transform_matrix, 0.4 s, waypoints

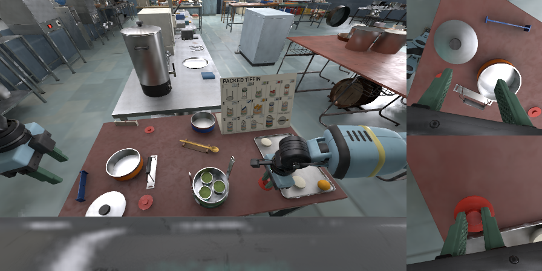R 346 -251 65, 1 0 -100, 99 12 1, 21. L 310 400 247, 1 0 -100, 92 38 1, 60. Base. Head 0 49. Camera 131 0 587, 66 0 -75, 0 -100 0
right matrix: -0.123 0.992 0.005 0.346 0.992 0.123 0.003 -0.251 0.002 0.005 -1.000 0.065; gripper: 0.021
left matrix: -0.380 0.925 0.006 0.310 0.925 0.380 0.002 0.400 -0.001 0.006 -1.000 0.247; gripper: 0.060
base: 0.000 0.000 0.000
head: 0.000 0.849

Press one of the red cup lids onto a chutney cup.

right matrix: -0.095 0.995 0.001 0.302 0.995 0.095 0.001 -0.124 0.001 0.001 -1.000 0.153; gripper: 0.000
left matrix: -0.380 0.925 0.006 0.310 0.925 0.380 0.002 0.400 -0.001 0.006 -1.000 0.246
head: 0.000 0.848
